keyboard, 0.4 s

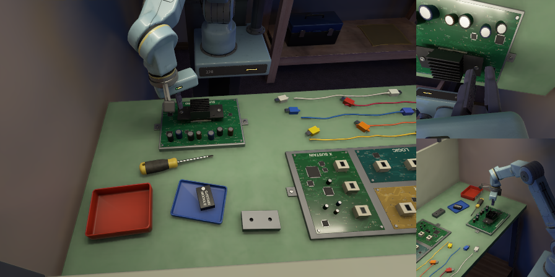R -110 472 471, 6 100 -3, -90 5 -42, 15. Camera 570, -2 79 61, 100 3 0

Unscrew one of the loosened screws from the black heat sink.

> d8 f30 w30 i2 e35 j2
